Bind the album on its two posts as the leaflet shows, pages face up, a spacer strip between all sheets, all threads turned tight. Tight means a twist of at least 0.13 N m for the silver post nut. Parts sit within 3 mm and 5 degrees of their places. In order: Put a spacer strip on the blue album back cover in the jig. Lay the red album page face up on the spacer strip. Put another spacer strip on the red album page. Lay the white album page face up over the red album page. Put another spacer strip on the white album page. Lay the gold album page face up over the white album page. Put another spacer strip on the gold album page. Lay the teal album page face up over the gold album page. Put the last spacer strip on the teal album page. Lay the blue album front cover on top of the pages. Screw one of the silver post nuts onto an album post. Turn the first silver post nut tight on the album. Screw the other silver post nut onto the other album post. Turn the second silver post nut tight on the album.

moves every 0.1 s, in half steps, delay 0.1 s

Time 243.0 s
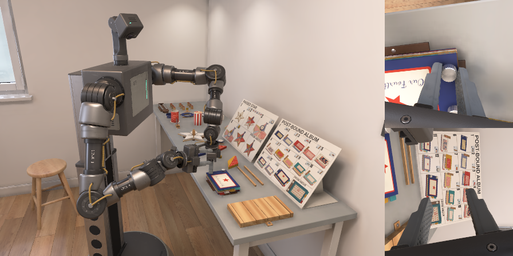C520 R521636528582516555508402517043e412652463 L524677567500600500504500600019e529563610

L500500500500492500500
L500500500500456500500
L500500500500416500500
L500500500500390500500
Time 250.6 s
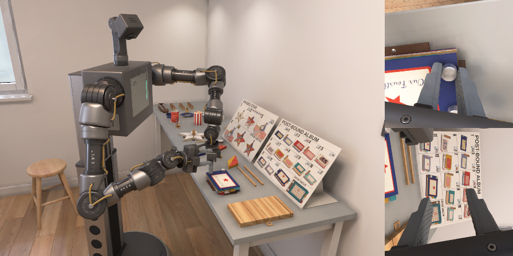C520 R521636528582516555508402517043e412652462 L524677567500600500504500600019e529564611

hold
hold
L500500500500492500500
L500500500500456500500
L500500500500416500500
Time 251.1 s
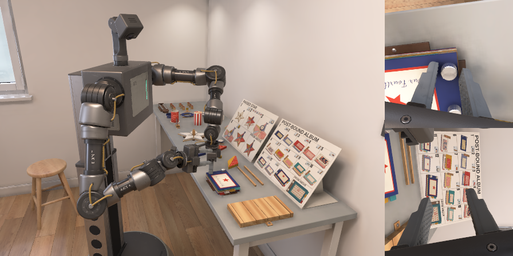C520 R521636528582516555508402517043e412652462 L524676567500600500503500600028e529564611

L500502502502390500500
L500502500502384500500
L500500500500382498500
L498500500500384498500
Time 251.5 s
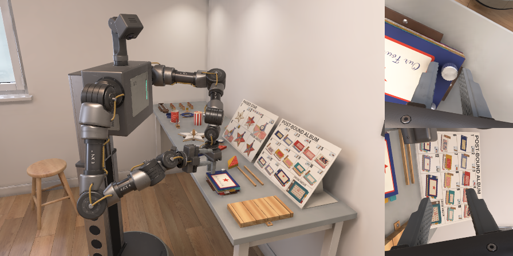C520 R521636528582516555508402517043e412652462 L524676567500600501442499581028e529569614

L498500500500384498500
L498500500500384500500
L500500500500384500500
L500500500500384500500
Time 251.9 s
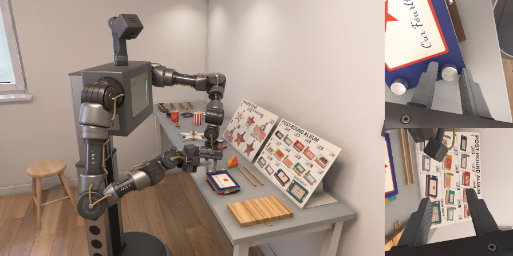C520 R521636528582516555508402517043e412652462 L524676567500600500401500515028e530575618

L500500500500384500500
L500500500500384500500
L500500500500384500500
L500500500502384500500e498512500
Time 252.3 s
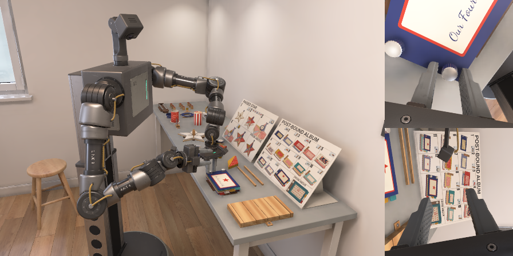C520 R521636528582516555508402517043e412652462 L524676567499600500420500440028e529581621

L500500500502384500500e501496494
L500500500502384500500
L500500498500384498500e500498500
L498500500500382498500e500500500
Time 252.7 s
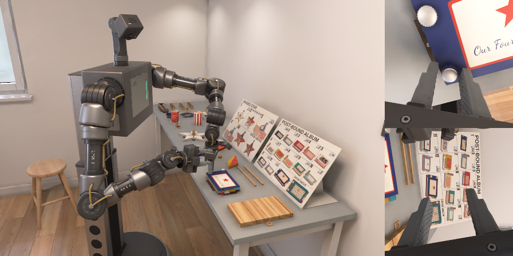C520 R521636528582516555508402517043e413652462 L524676567500600501485500401028e529582621

L500498500500384500500e500498500
L498500500500382500500e500500500
L500500500500384500500
L500500500500382500500e502492498
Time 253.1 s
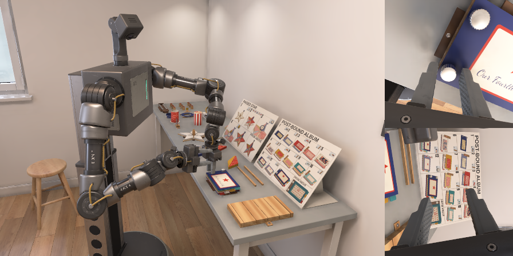C520 R521636528582516555507402517043e412652462 L524676567500600500560500420028e529582621

L500500500500382500500
L502498500500384500500e500500500
L498500500500384500500e500500498
L500500502500384500500
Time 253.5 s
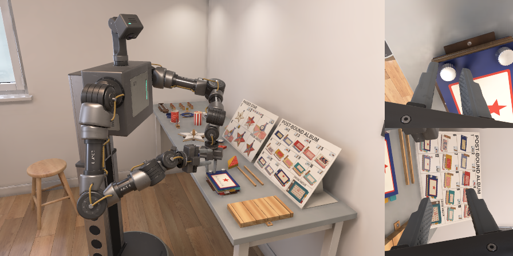C520 R521636528582516555508402517043e412652462 L524677567500600500599500487028e529583622

L500500500500384500500e501494496
L500500500500384500500
L500498500500384500500e500502500
L498500500500390500500
